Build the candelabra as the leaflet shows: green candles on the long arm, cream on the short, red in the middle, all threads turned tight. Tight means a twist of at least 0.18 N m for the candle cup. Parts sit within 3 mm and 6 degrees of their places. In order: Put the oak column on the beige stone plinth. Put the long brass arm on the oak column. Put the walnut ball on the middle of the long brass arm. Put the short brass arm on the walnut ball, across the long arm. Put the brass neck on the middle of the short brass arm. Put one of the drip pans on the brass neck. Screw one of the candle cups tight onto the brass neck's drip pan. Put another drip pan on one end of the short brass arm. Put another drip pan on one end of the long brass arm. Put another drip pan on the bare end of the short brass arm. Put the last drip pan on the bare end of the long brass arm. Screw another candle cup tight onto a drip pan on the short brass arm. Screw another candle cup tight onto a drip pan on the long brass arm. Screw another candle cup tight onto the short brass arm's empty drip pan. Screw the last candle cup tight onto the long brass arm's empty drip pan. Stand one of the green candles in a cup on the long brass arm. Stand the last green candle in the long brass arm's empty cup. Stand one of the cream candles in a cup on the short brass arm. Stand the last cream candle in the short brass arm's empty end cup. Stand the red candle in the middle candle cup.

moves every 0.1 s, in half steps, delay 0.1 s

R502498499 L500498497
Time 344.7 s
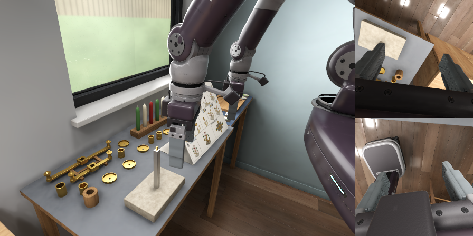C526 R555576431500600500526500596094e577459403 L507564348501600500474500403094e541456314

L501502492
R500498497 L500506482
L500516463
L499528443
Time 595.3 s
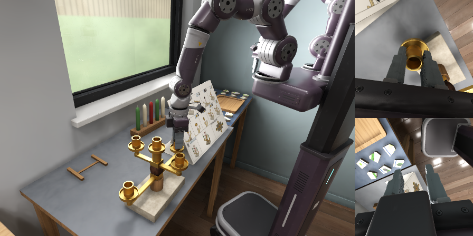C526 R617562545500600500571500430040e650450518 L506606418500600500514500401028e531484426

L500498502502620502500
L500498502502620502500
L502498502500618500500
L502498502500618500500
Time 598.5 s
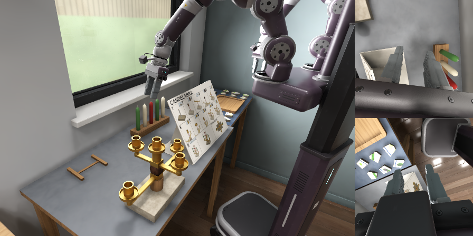C526 R617562545500600500571500430040e650450518 L473574460476596483437498578037e537469459

L450542574497506504500
L450548574499506504500
L450550574499506504500
L450550574
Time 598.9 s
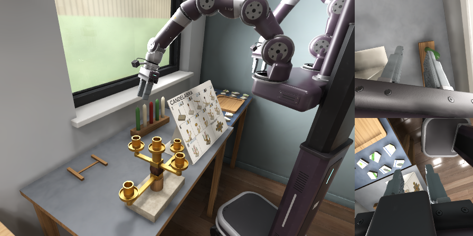C526 R617562545500600500571500430040e650450518 L463583476474595481441500581037e529481468

L458554564500502502500
L472560544500502502500
L486548524
L497522508
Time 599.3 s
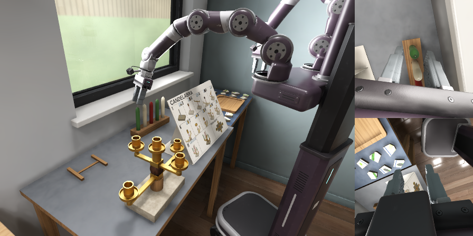C526 R617562545500600500571500430040e650450518 L454595488474594481443501582037e523499477

hold
L503498496
hold
hold
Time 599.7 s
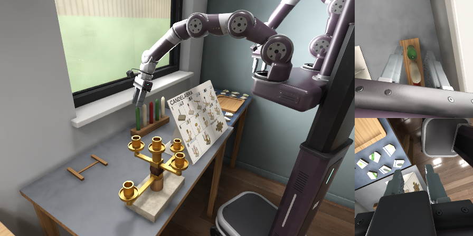C526 R617562545500600500571500430040e650450518 L454596489473594481443500582037e522502477

Re509510494 L502514500
L502530498
L504544499
L502548498500502502500
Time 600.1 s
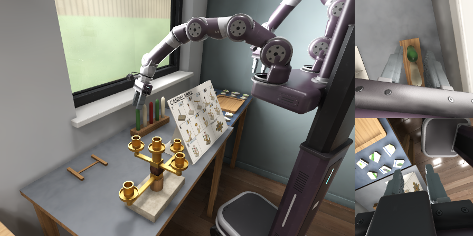C526 R617562545500600500571500430040e651451517 L454601489473594481443500582037e522505477

L502552498
L502546500
L502534500
L502520500
